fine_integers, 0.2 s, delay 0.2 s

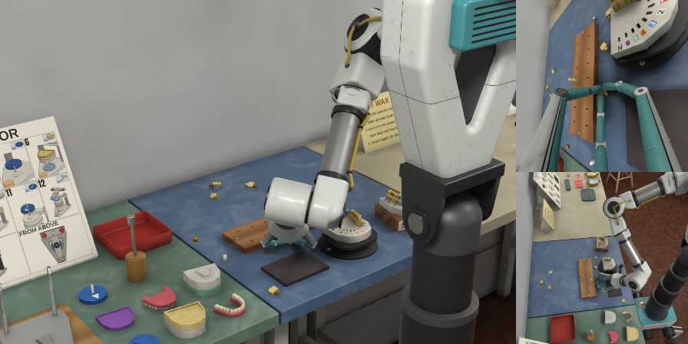R 460 -51 12, 58 -47 -67, -52 42 -74, 6, tips 0 -6 199, 10 2 200, -12 3 199. Base. Camera -753 878 869, 74 -52 -42, -58 -82 -1
45984,-5115,1236,-11126,23393,-10375,613,0,-559,19948,990,211,20001,-1224,329,19924,0,0,0

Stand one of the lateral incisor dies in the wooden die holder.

45979,-5173,1123,-11134,23418,-10359,0,0,279,19693,-201,-43,19616,-253,150,19630,9,-15,-1
